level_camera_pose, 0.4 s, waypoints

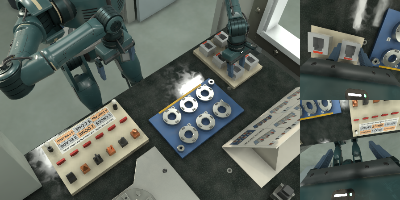R -127 828 655, 0 100 0, -74 0 -67, 110. L 327 1034 788, 16 97 -19, -79 0 -62, 51. Base. Camera 1085, -2 85 53, 100 2 0
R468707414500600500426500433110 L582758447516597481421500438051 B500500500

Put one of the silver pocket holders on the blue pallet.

L577744441516597480421500438041
